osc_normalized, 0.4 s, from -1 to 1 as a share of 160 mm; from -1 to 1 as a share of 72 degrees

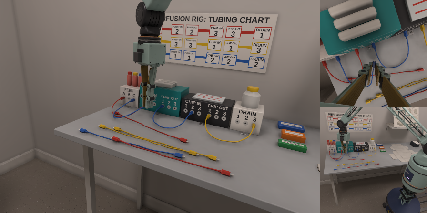R 776 -474 75, -2 1 -100, -89 46 2, 12. Base. Camera 358 259 343, 42 -85 -32, -89 -46 6

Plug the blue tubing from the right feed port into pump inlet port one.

[0.368, -0.197, -0.005, -0.003, -0.003, 0.318, 0.99, 0.000, 0.000, 0.000]
